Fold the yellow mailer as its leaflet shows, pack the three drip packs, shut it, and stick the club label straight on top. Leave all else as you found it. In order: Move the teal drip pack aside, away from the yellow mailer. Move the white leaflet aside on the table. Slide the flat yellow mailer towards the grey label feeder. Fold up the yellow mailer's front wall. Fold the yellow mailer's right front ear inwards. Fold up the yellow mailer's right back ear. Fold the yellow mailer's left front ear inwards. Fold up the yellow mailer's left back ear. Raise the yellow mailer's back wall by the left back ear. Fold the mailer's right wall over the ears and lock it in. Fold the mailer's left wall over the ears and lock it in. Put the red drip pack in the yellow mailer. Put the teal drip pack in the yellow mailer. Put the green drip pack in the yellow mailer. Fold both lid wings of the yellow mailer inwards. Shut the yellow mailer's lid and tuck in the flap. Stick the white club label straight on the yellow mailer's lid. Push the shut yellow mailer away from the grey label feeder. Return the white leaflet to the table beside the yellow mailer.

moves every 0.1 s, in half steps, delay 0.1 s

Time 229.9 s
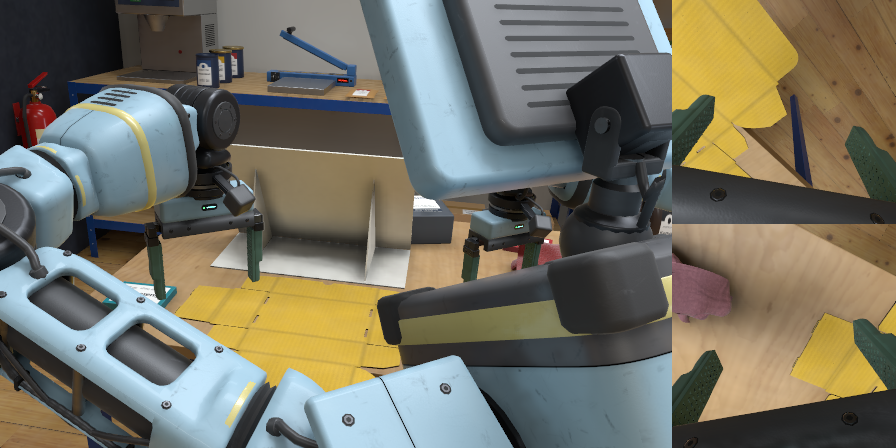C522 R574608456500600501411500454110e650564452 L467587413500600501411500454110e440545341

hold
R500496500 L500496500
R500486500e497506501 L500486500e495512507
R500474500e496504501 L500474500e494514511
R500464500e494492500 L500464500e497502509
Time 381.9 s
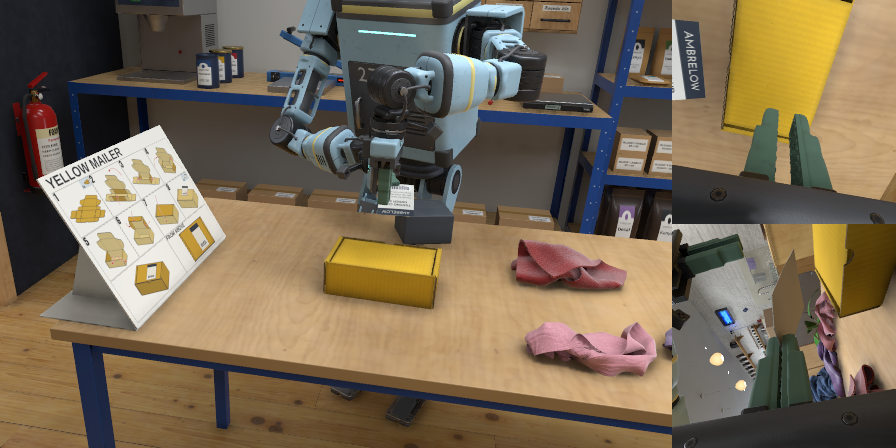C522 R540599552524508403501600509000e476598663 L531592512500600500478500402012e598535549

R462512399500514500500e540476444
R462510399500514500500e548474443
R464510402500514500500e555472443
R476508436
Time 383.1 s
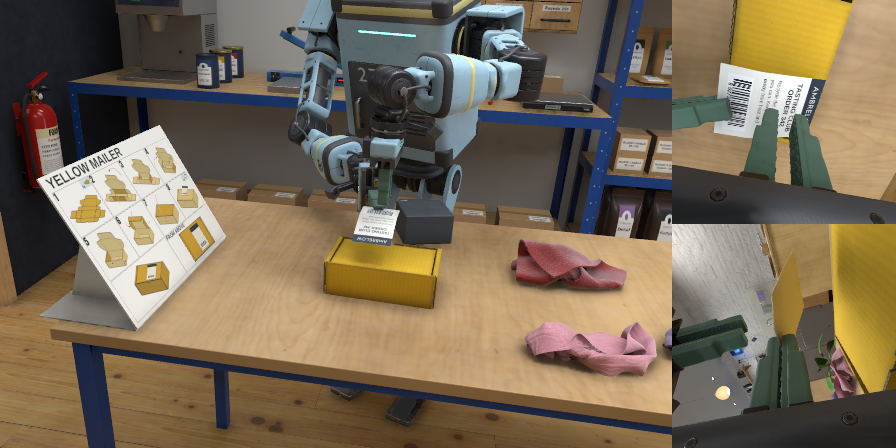C522 R531602526512508401502600508000e488591649 L531592512500600500478500402012e598535549

hold
hold
R500522494 L495514496
R500542489500498500500 L490530492
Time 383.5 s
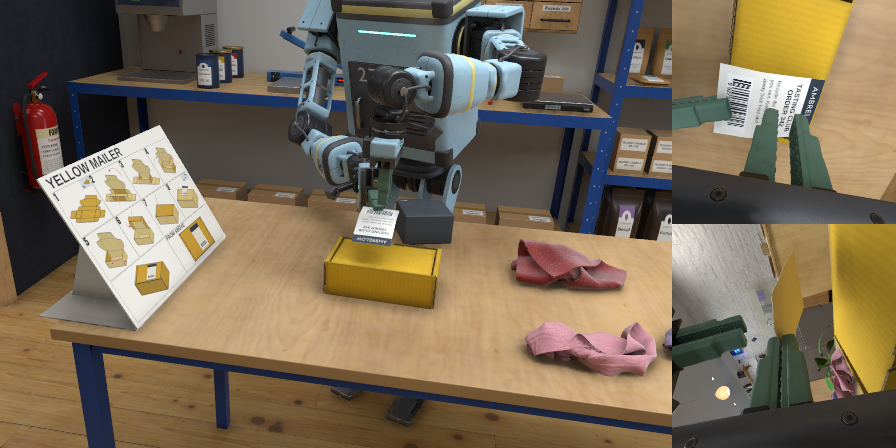C522 R531604526512508401502600508000e490592649 L530593511500600500478500402012e597535549

R500552494e526502499 L488536491
R500546500e510496495 L489534490
R502542505e502494494 L489534490
R504536508e496494494 L488538491
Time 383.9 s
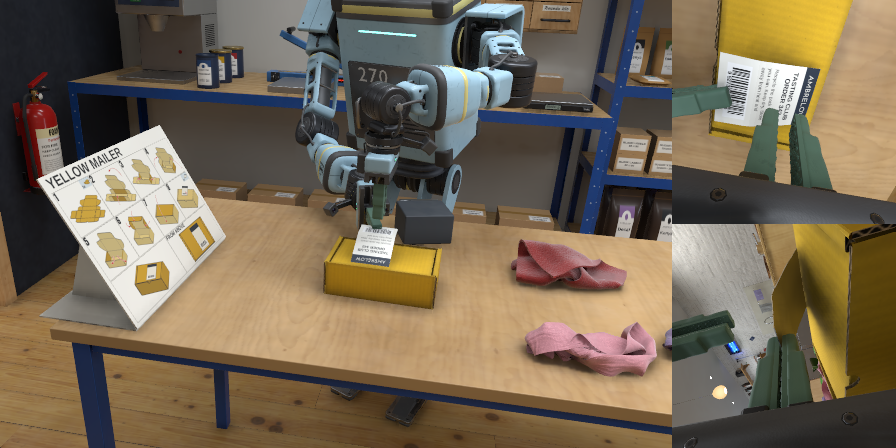C522 R531614526513508401502600508000e493591649 L528601509500600501478501402012e593539550

R501520504e495496496 L492544493
Re496498499 L496554494
R500500500502500501500 L499556496
L499558496
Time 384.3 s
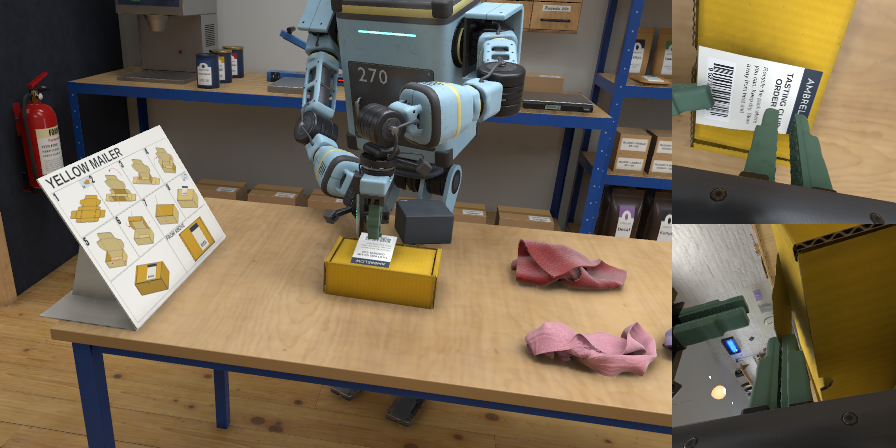C522 R531616526513508401502600508000e493591648 L527611508500600501478501402012e589544552

L499560497
R500500500500500500510 L498558499
R500498500500500500509 L500536500
R500494506
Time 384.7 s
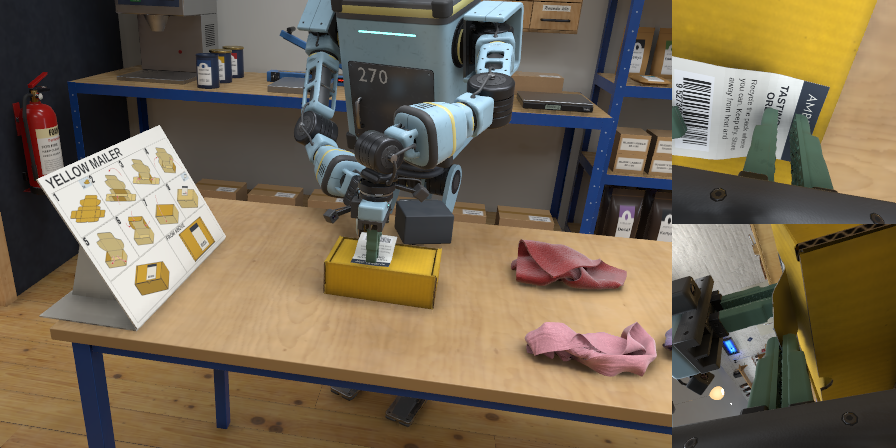C522 R531616527513508401501600508009e493591648 L527621507500600500478500402012e586549554

R497496531
R491494560 L501512503
R487490576 L504496506
R490486573 L505482515
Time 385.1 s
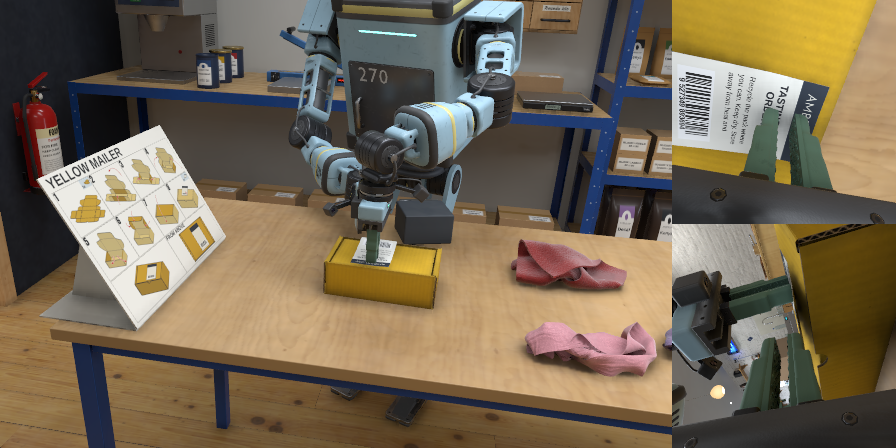C522 R529615538513509401502600509008e485598659 L527620508500600500478500403012e587549553

R496488545 L509480535500500500500
L514492550e548490492
L512518538e529500498
L505528517
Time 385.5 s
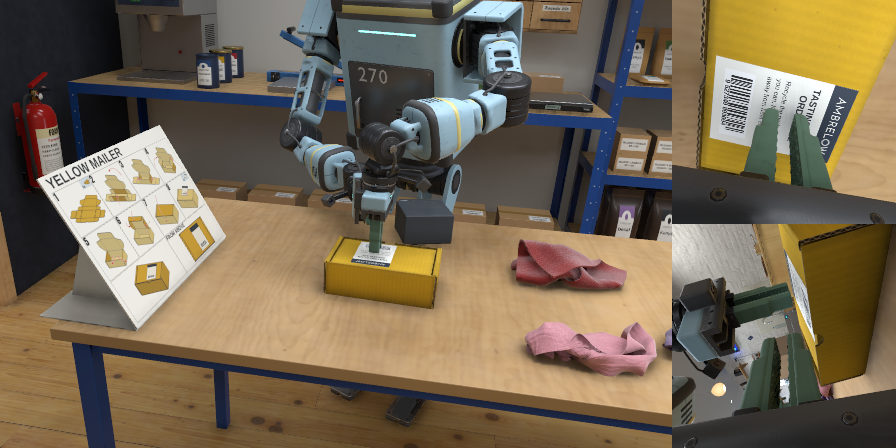C522 R529613544513508401501600509008e481599663 L529619516500600499478499403012e595547552

L501524504
R500500500 L499508502
L500494506
L502478513
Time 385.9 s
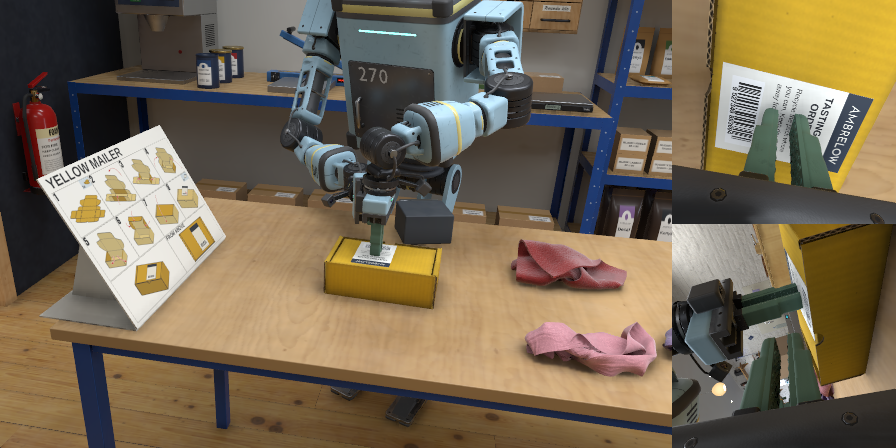C522 R529614544513508401502600509008e481599663 L529621517500600500478500403012e595548552

L507478528
L510494542
L510520536
L503530514
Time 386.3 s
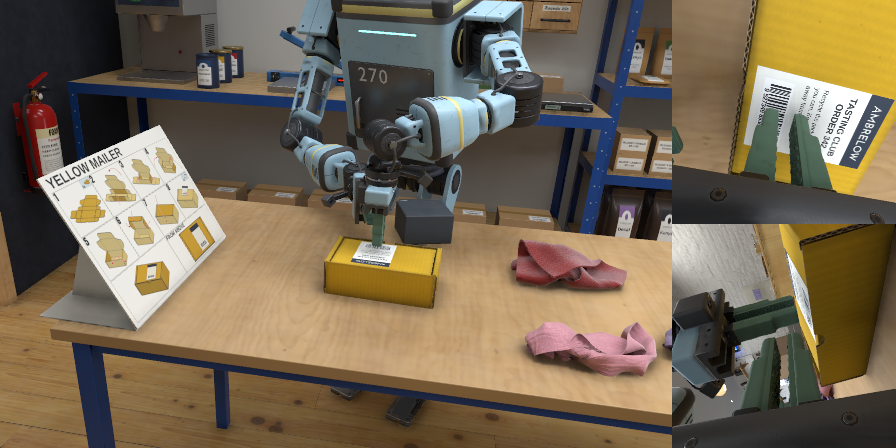C522 R529613544513508401502600509008e481599663 L531620524500600499478499403012e600548552

L501524503
hold
hold
hold
hold
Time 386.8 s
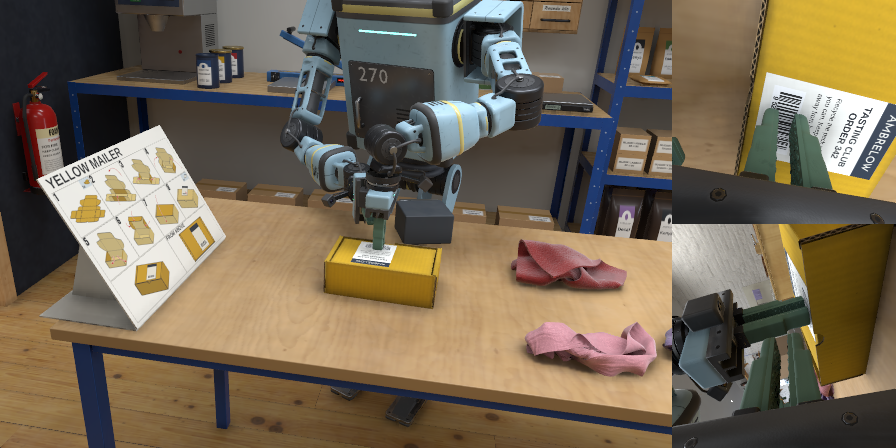C522 R529613544513508401502600509008e481599663 L531621524500600499478499402011e600549552

hold
R497500497
R498498495
hold
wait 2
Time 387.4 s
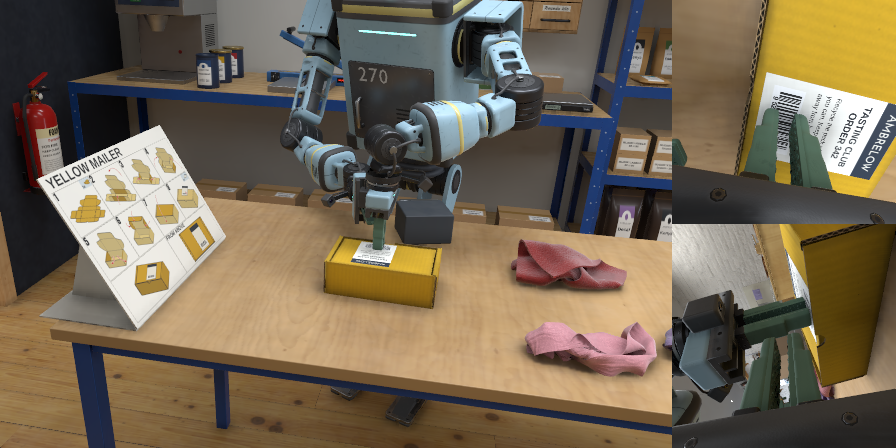C522 R529613543513508401502600509008e481599663 L531621524500600499478499402011e600549552

R466488511 L500482500
R432474522 L501456503500496500529
R411460527 L508452507494470504500
R405452532499502497540 L520472520489442507500e546484497
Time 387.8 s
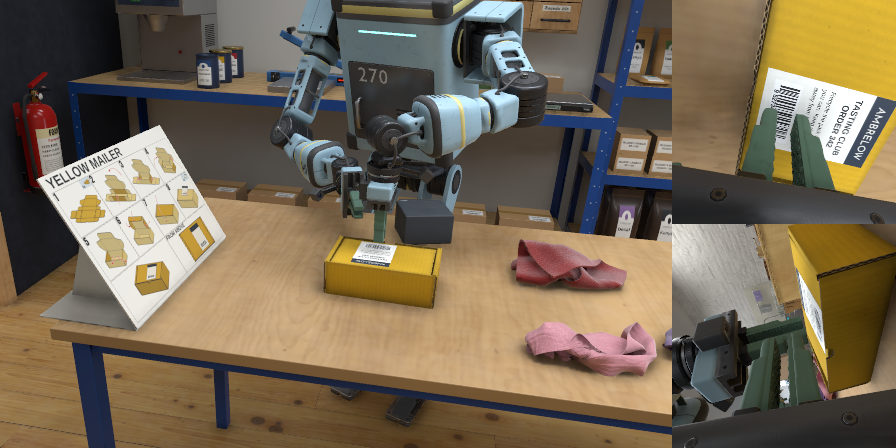C522 R519609546513508401502600509008e474599666 L531615524499600499482499402021e602547551

R399456542507510481540 L528486523486428508500e551490500
R395462553514520462535 L526488522486426510540e546496502
R393468559516526455500 L521500525487424512540e541506504
R393468559517526453500 L514508526488426517531
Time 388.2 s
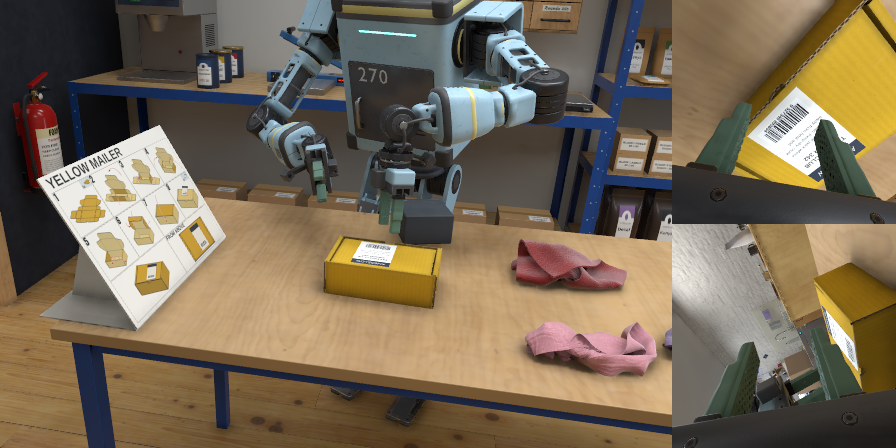C522 R494600558503515401525595515050e452593678 L537612530495599485541488410069e614545551

R395470560517526453500e441470557 L509518529489428519500
R395468560516526455500 L507520528489428519500
R393470561517528453500 L507522528489426519500
R395472562519526454500 L507528526489428519500
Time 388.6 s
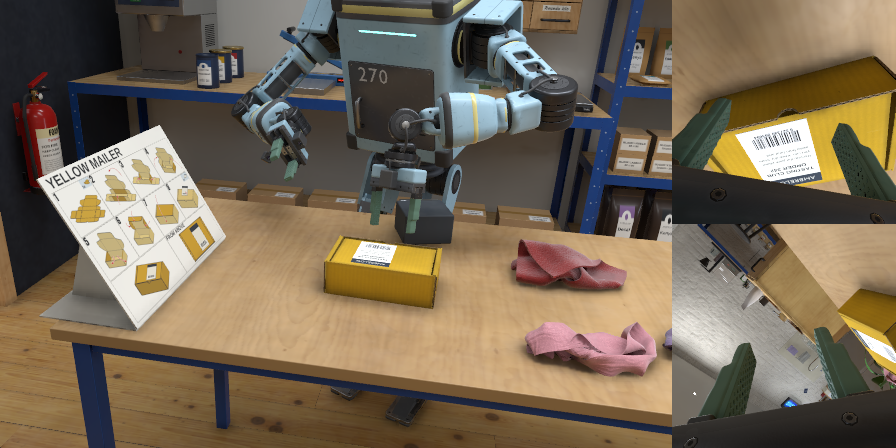C522 R471593571491529405560578519050e439585691 L538616536493596473583491445085e618551554

R397470560519526454500 L503554510489440519500
R397468560516526455500 L497578490491454518500
R399470561516526455500e451432559 L491558465493474512500e488526509
R399470561517526453500 L488522447e484502498
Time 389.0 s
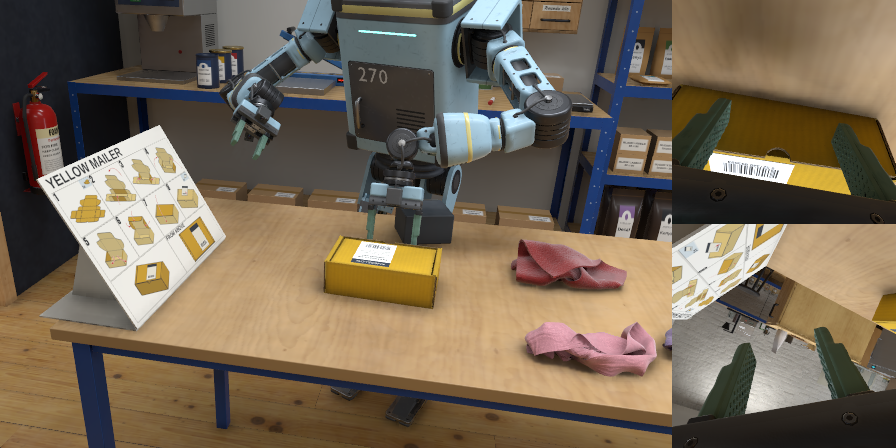C522 R451587583487544411583554514050e431577701 L538628536492593464597499476085e618558556

R399468561517526453500 L484502439e481492495
R398470563519526454500 L487504438
R401468562517526453500 L485502435
R403470562517526453500 L485502435
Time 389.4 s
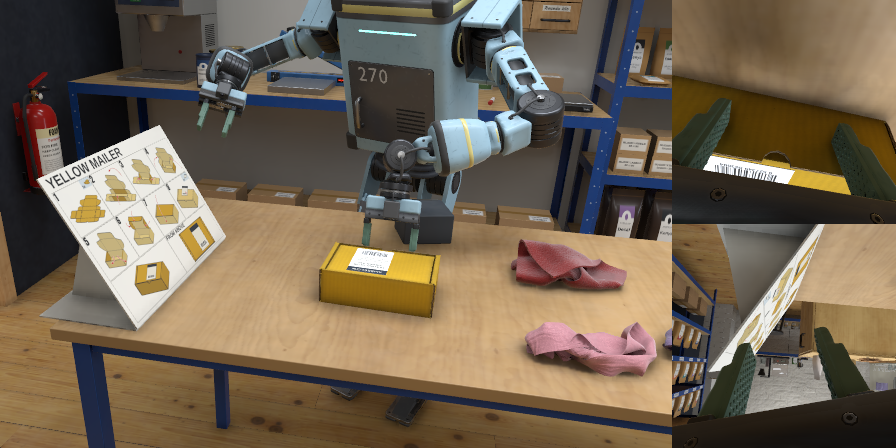C522 R426580598488562422599517499050e422556716 L535629521492593463597500477085e613558555

R403468562517524453500 L485502437
R403468562517524453500 L485502441500500500500
R405468561517524453500 L491502465
R405468561517526453500 L499494491
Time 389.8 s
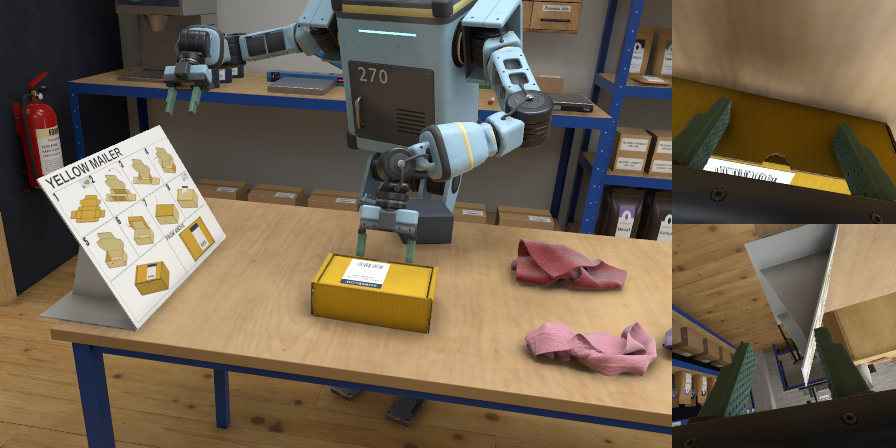C522 R404573611498574433597484480050e420546723 L532630509492593464597500477085e607558555

R405466561517526453500 L502460511
R405466561516524455500 L506424524500500500525e526464488
R408466560516524455500 L506406524e526454486
R414470556517522459500 L508408520e523458489
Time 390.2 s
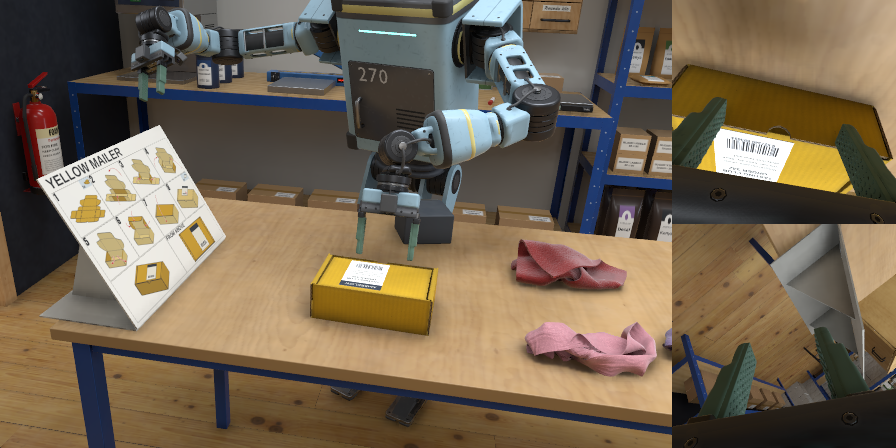C522 R383565625513580442580456459050e418543718 L533616513491593463597500477106e611552553

R445482535511514474500 L521410518e532462493
R478496513506506489500 L537414520e548462496
L534442517
hold
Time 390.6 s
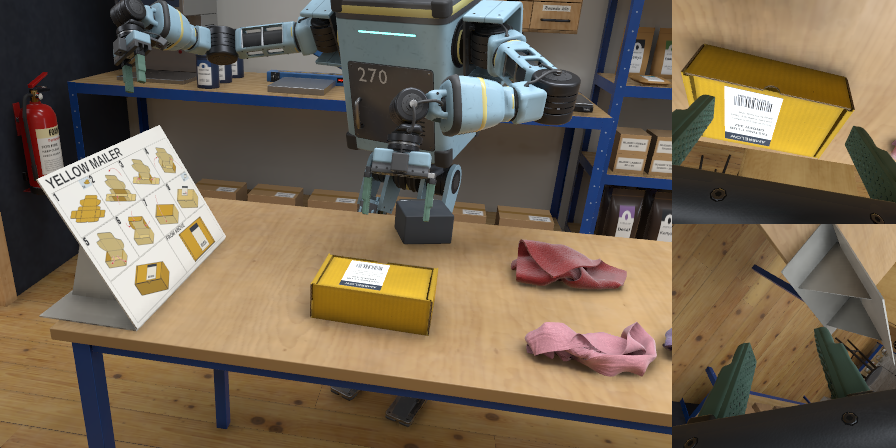C522 R376563630520581445571450451050e417542712 L539599517491593463597500477110e619544552

hold
L498502499
hold
hold
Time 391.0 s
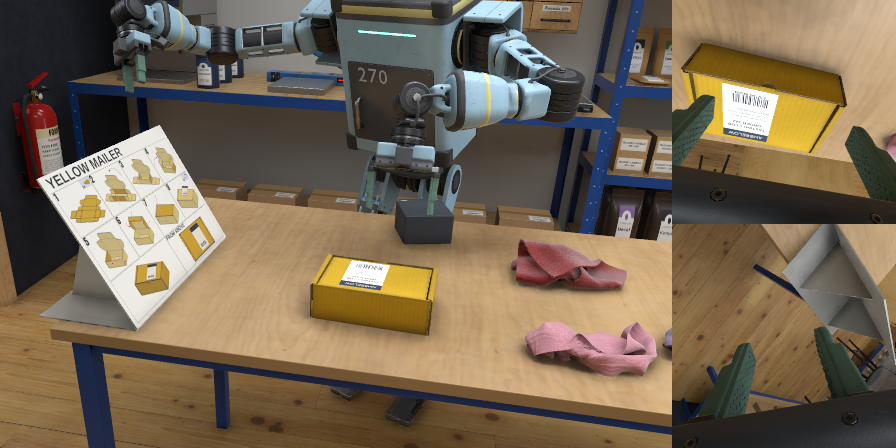C522 R376563629519581445571450451050e417542712 L539598517492593464597500477110e620544552

R502498501
R501500503 L500500500
hold
hold
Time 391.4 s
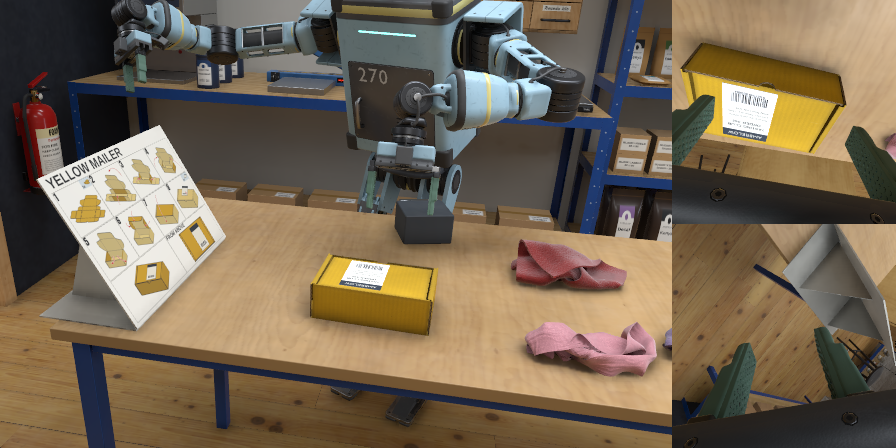C522 R376563630519581445571450451050e417541713 L539598517492593464597500477110e620544552

hold
Re501492504
R501500498e500482511
R500498500e498476512
Re498478510
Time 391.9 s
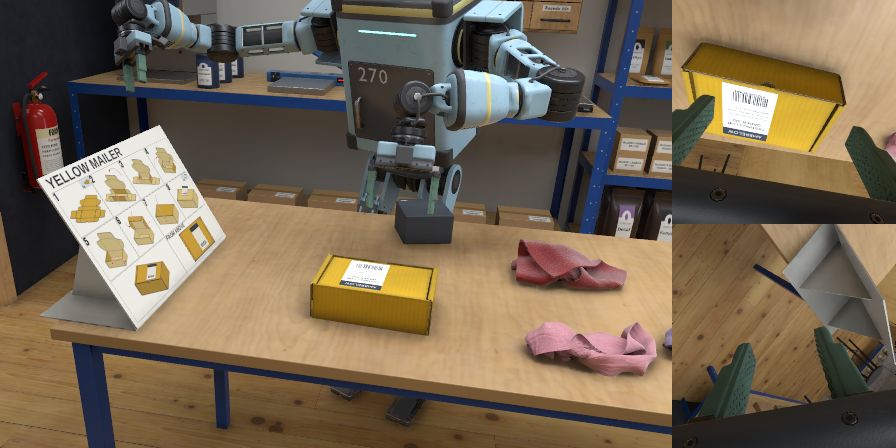C522 R376563630519581445572450451050e417538714 L539598517492593464597500477110e620544552

Re500476511
Re500476511
Re499478508
Re500480506
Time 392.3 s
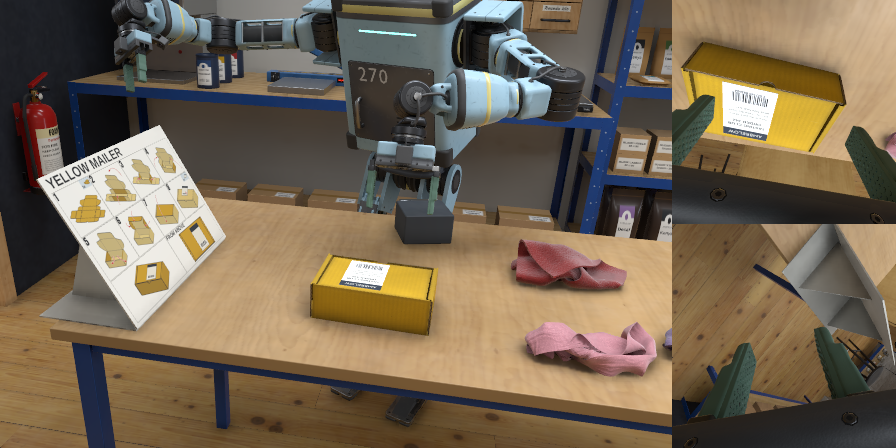C522 R376563630519581445572450451050e416533716 L539599517492593464597500477110e619544552

Re500478506
Re502478507
Re501480504
Re502482505
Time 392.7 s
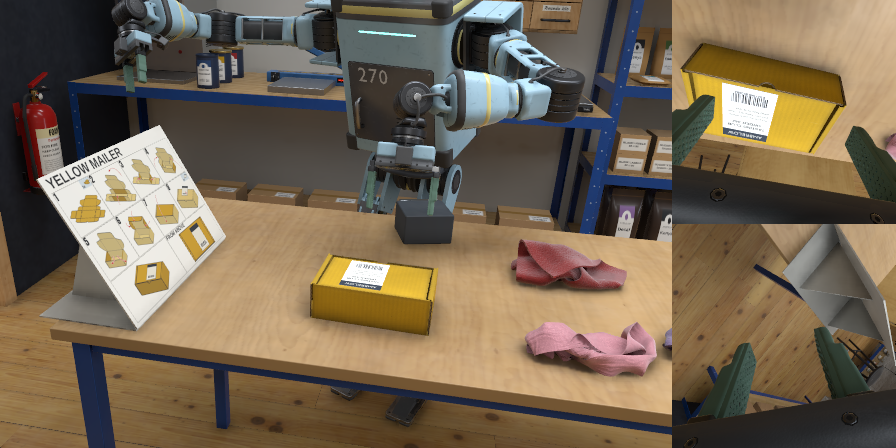C522 R377563630519581445572450451050e416529718 L539598517492593464597500477110e620544552

R500502500500502500500e501482504
Re501480504
Re499480502
R500500500e500480500
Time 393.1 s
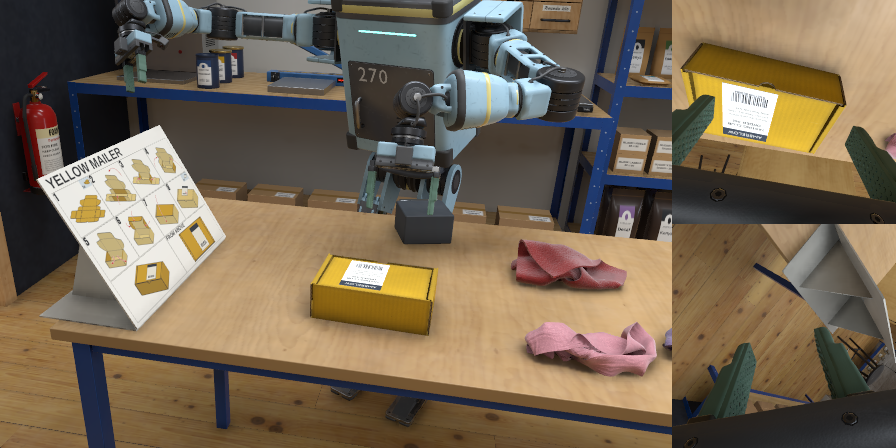C522 R377563630519581445571450451050e417525718 L539598517492593464597500477110e620544552

Re500482500
Re502480501
Re501482498
R499496497e503478499
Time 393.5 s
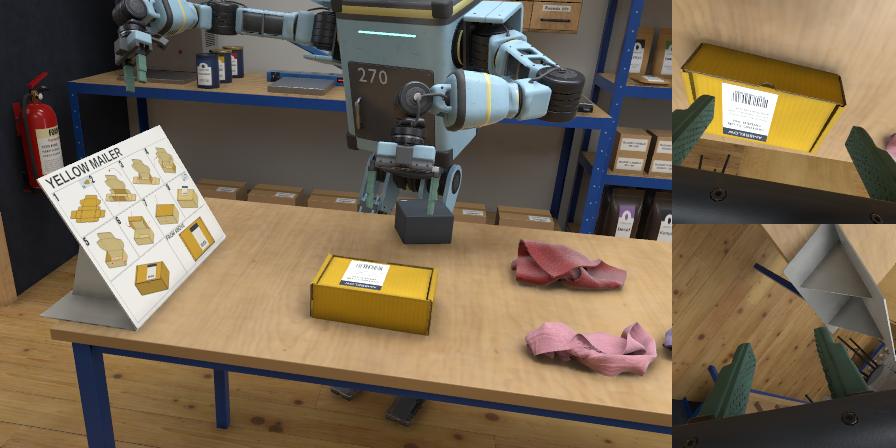C522 R377563630519581445571450451050e417520719 L539598517492593464597500477110e620544552

Re503480499
Re503480499
hold
R500500500
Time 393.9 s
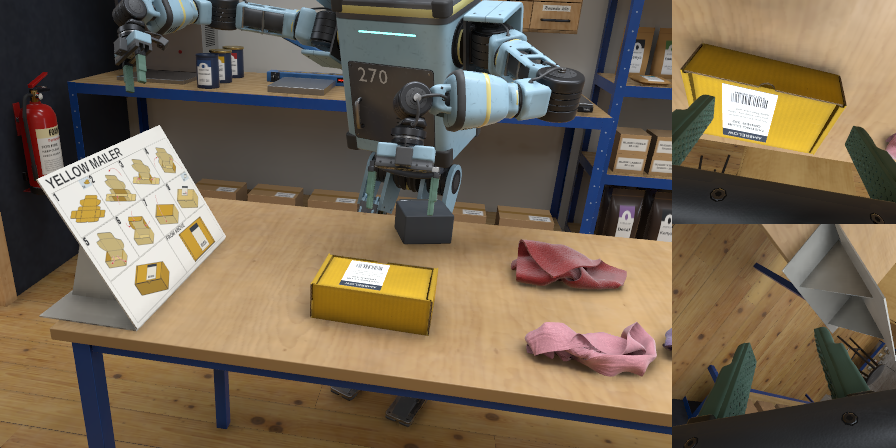C522 R377563630519581445572450451050e417517718 L539598517492593464597500477110e620544552

hold
hold
hold
B502500503
B507499513
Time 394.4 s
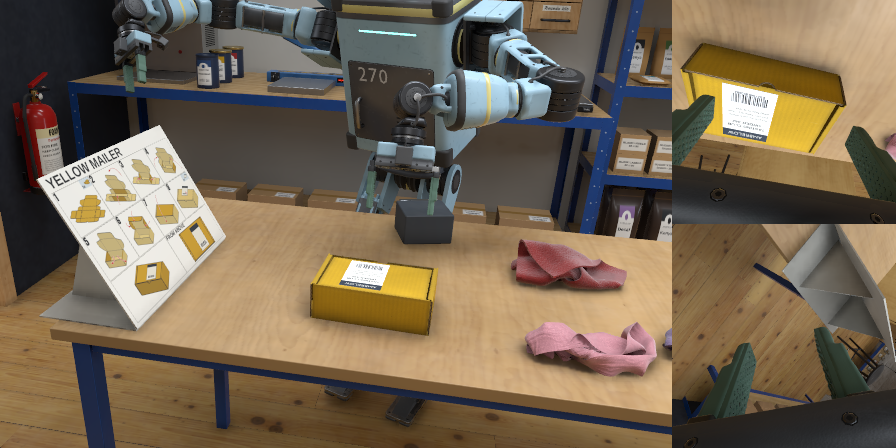C522 R377563630519581445572450451050e417517717 L539598517492593464597500477110e620544552

B516498528
B525497543
B533497556
B538497565
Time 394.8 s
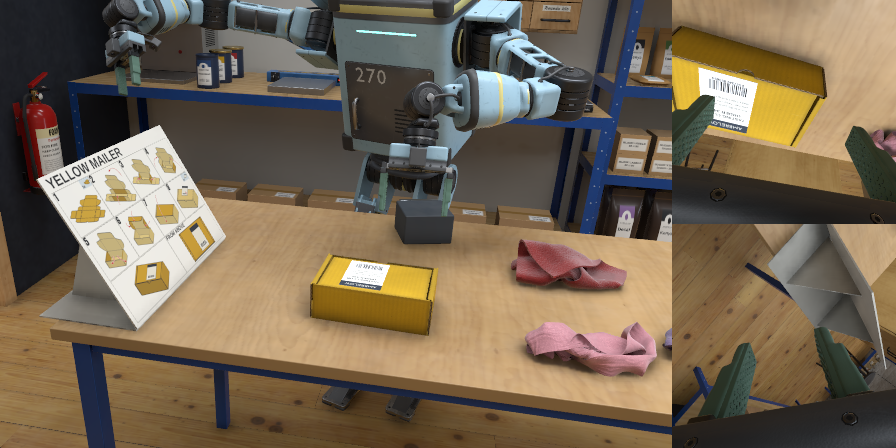C522 R377563607524581447576450458050e407517693 L550598511495593463599500487110e628544553

B540497568
B539497568
B536497564
B531497555
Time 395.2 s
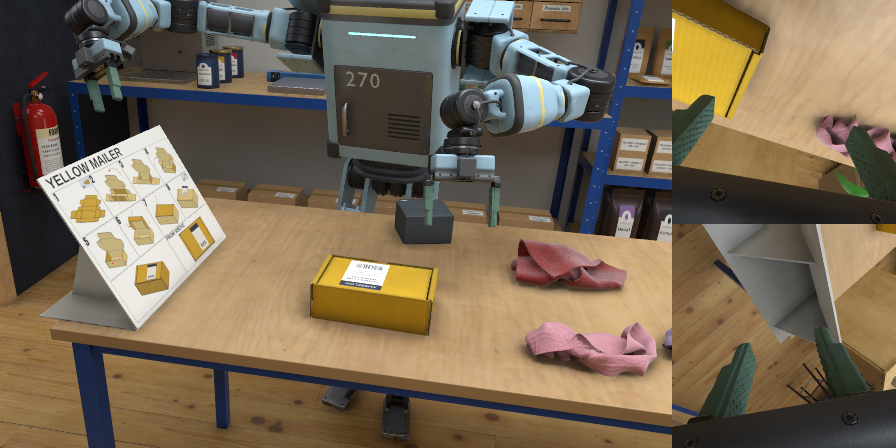C522 R384563557535581453583450475050e396517648 L573598499503593463600500508110e641544557

B523497540
B515498526
hold
hold
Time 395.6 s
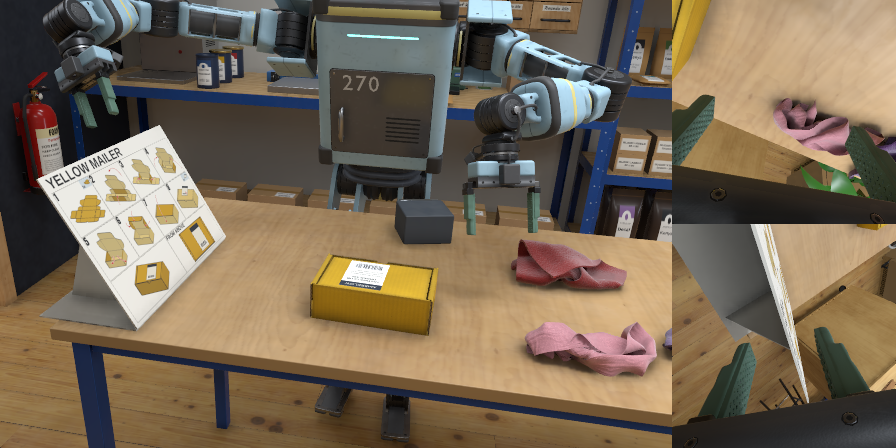C522 R392564531539582458585450484050e394517629 L586599494507593463598500518110e646544559

R502502501 B500500500
R507530475
R514560445
R522572444
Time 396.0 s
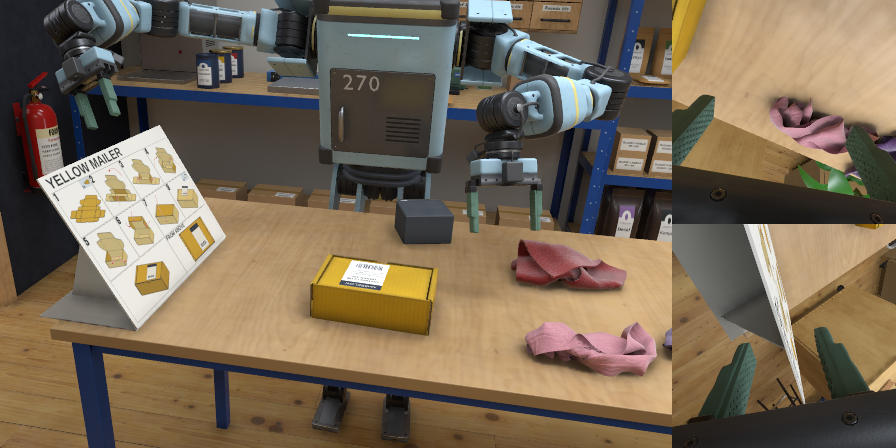C522 R393568528539581457585450484050e395518623 L586598495507593463598500518110e646544559

R527564461500500500480
R524550475
R518538479
R509522486
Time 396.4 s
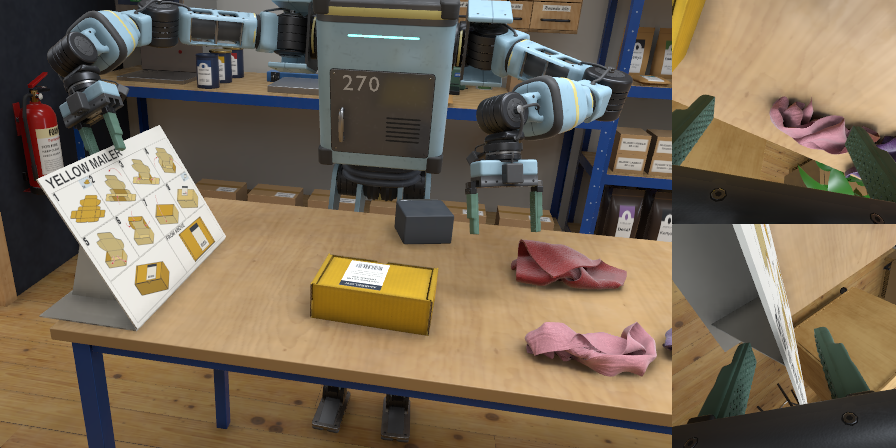C522 R399580520540581458585450484050e397522616 L586598495507593463598500518110e646544559

R504508495
hold
R499498502500500500476
R500500500
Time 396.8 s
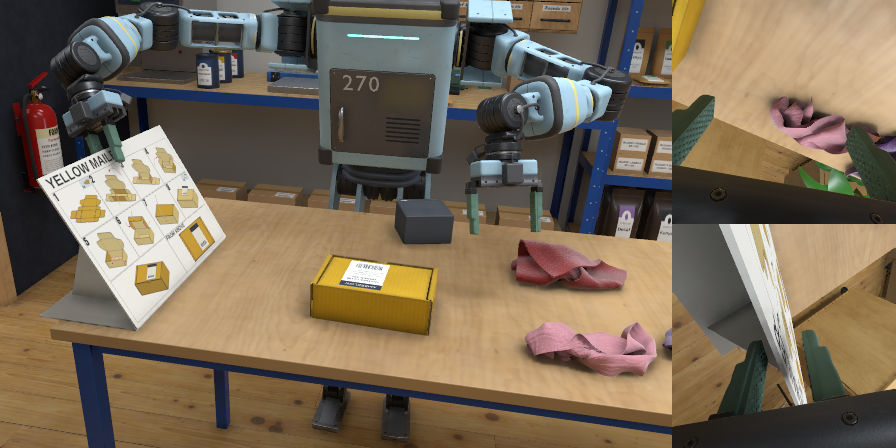C522 R399582519540581458585450484023e398522616 L586598494507593463598500518110e646544559

hold
hold
R500500500500500500488
hold
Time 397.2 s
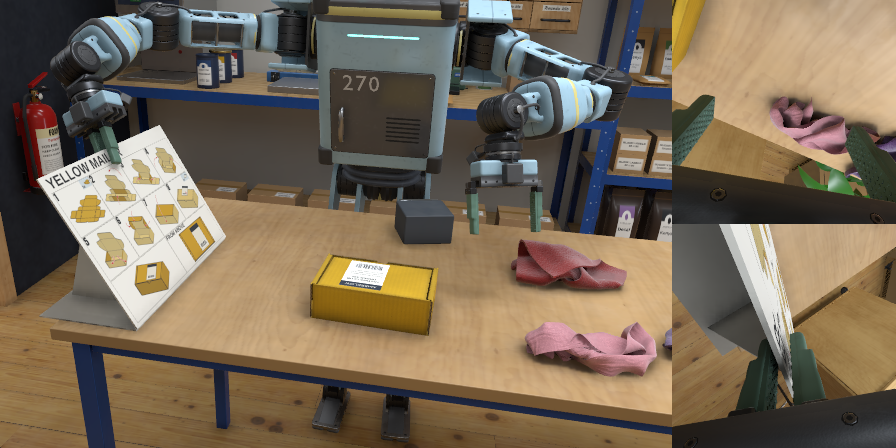C522 R399582519540581458585450484005e398522616 L586598494507593463598500519110e646544559

hold
hold
R500498500
R500488500e501490503
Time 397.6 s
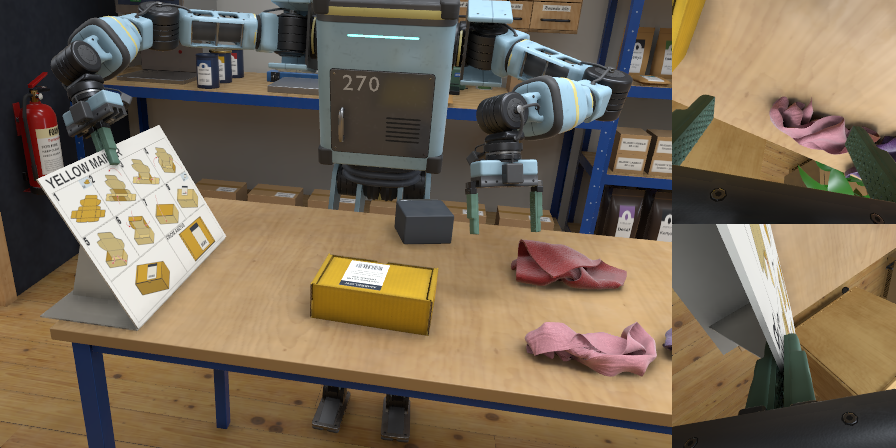C522 R399582519539582458585451484003e398522616 L586598494507593463598500519110e646544559

R502474501e501484504
R502450501e500480506
R501434503e499478508
R502426501e500476506
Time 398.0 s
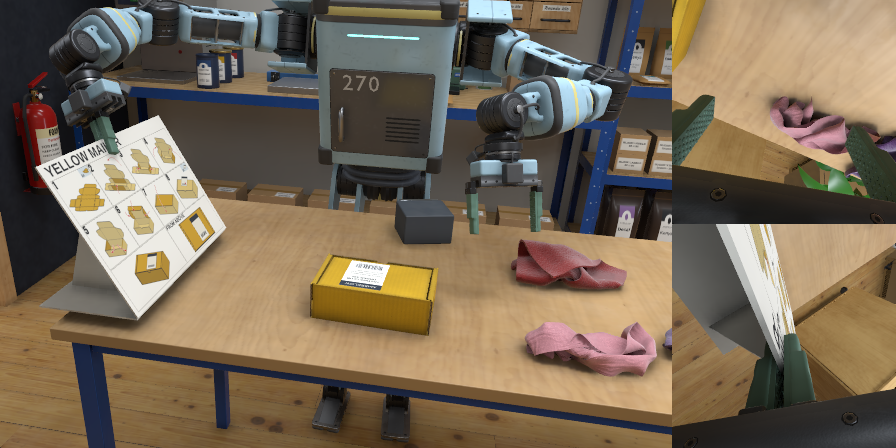C522 R399573519539582458585451484003e398518616 L586598494507593463598500519110e646544559

R502426501e502474507
R500426500
R500432500
R502460501499500497500
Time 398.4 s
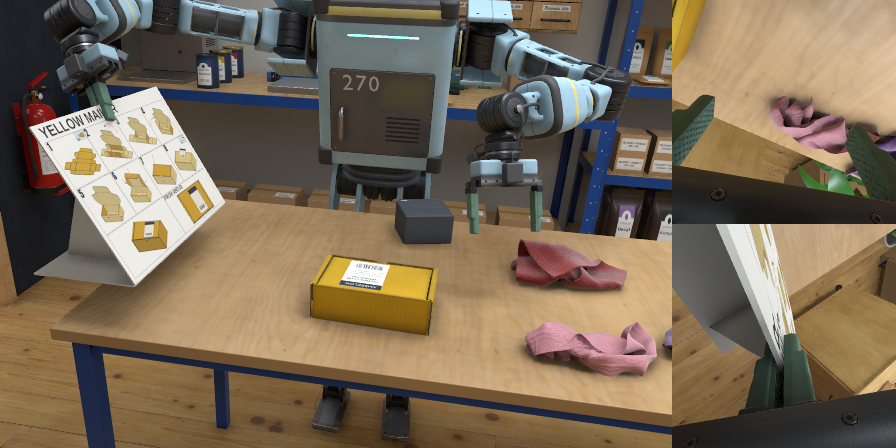C522 R399558519539582458585451483003e398513617 L586598494507593463598500519110e646544559

hold
hold
hold
hold
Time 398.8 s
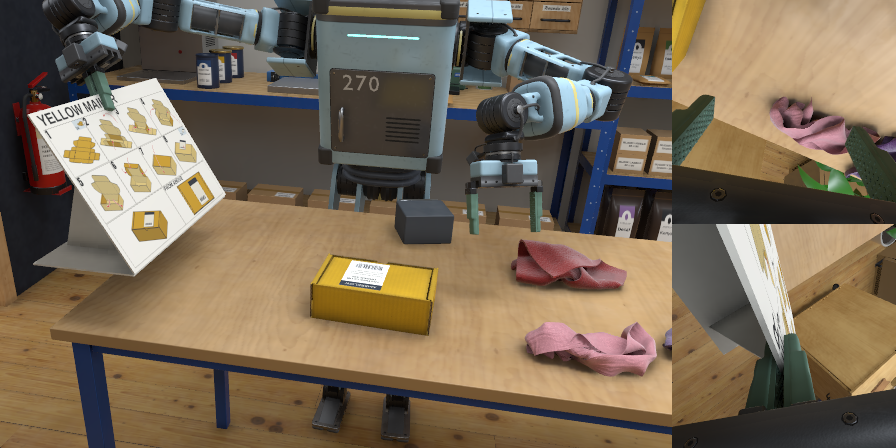C522 R399556519540582458585450484003e398512617 L586598494507593463598500518110e646544559

hold
R525498507498484499500
R552498515498466499500
R564500517501458498500
R565498515501460498500e508494484
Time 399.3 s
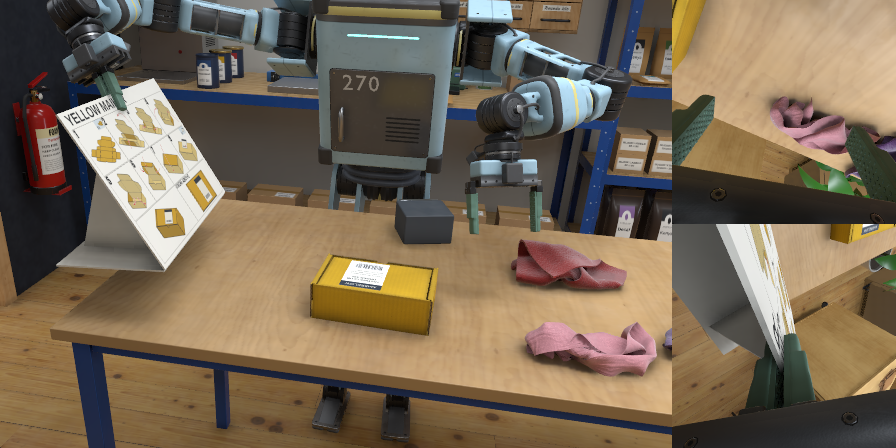C522 R408556522548581467587450502003e399513616 L586598494507593463598500519110e646544559

R563498514500460500500
R561498518500460500500
R561500518498460499500
R561500518498462499500
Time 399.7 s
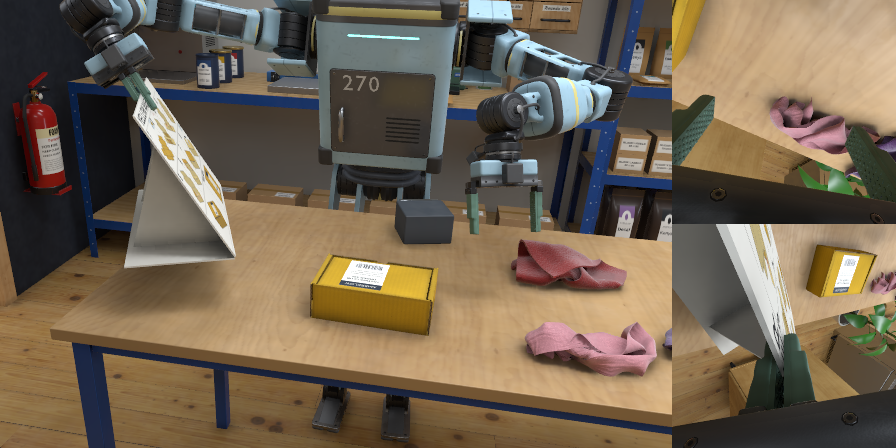C522 R422556525555581482582450528003e401512612 L586598494507593463598500519110e646544559

R560500517500462500500
R560498517500460500500e515488476
R560498517500460500500e517490472
R561498518500460500500e517494472
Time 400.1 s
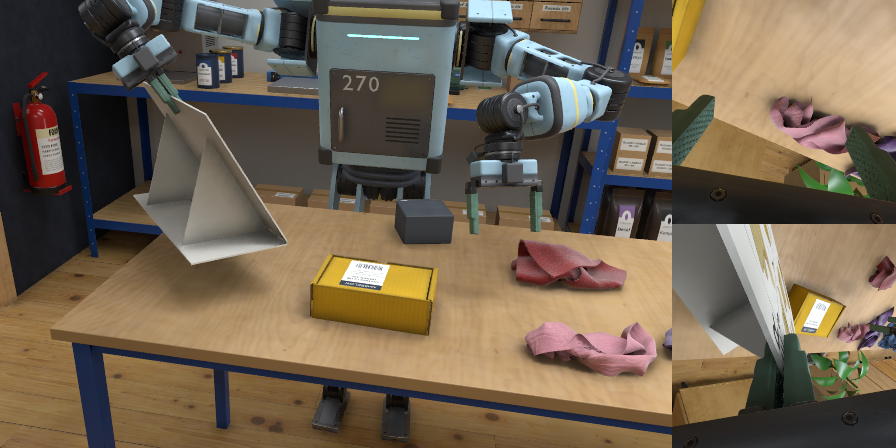C522 R435556529558581500570451552003e403511607 L586598494507593463598500519110e646544559

R569500515500462500500
R581500510501466498500
R595496509503468499500
R602498507502468501500e535486455
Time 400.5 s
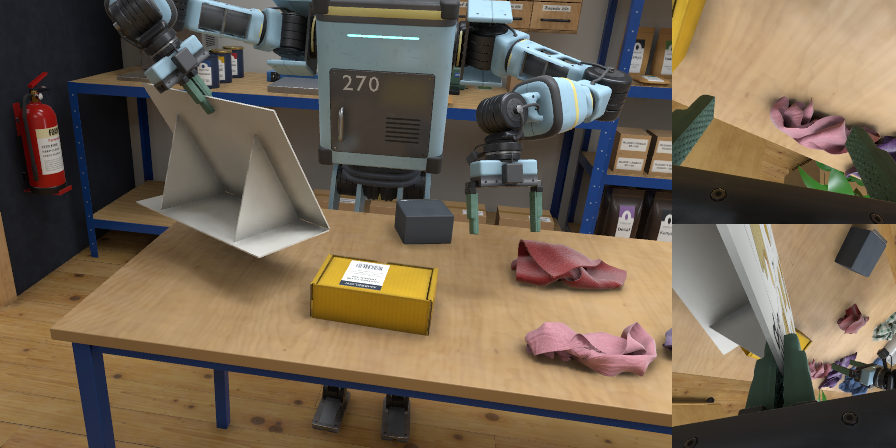C522 R452556532556581516553450568003e408511600 L586598494507593463598500519110e646544559

R605498504500468500500e541484453
R605498504500468500500e546488451
R604500506502468501500
R602498505500468500500
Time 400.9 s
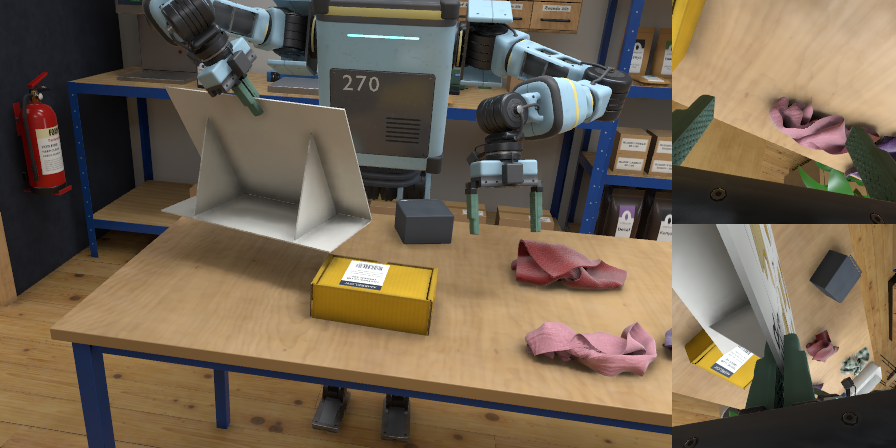C522 R475556533550582529535450579003e418508589 L586598494507593463598500519110e646544559

R600504505501470498500
R594514505501472498500e563498449
R575542504502476501500e553510460
R551572501499484502500e538532467
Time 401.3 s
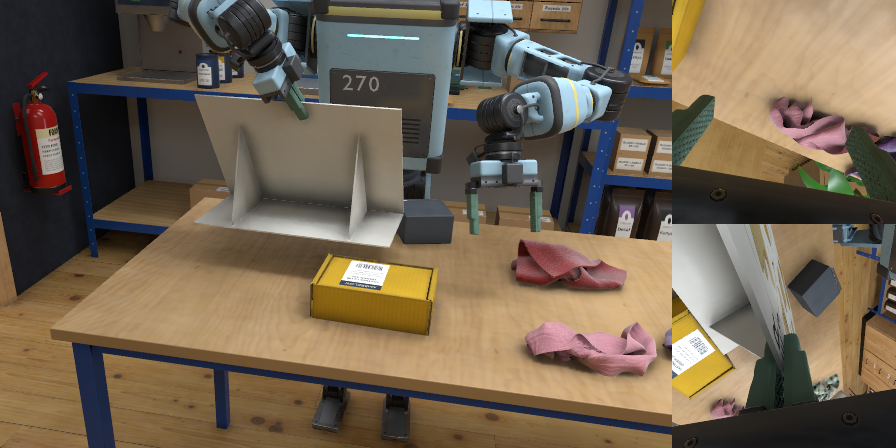C522 R493559534544581538518450585003e428508581 L586599494507593463598500519110e646544559

R523594500e516548478
R504594499e507546486
R497572501e503536491
R498538499502500501500e506518494
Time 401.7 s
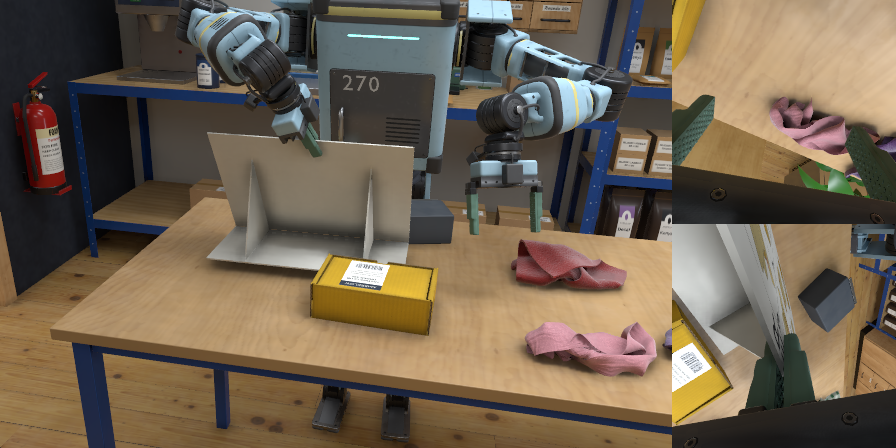C522 R498580534542581540514451586003e432518576 L586598494507593463598500518110e646544559

R500518500
R500510500
hold
R499504502500500500527
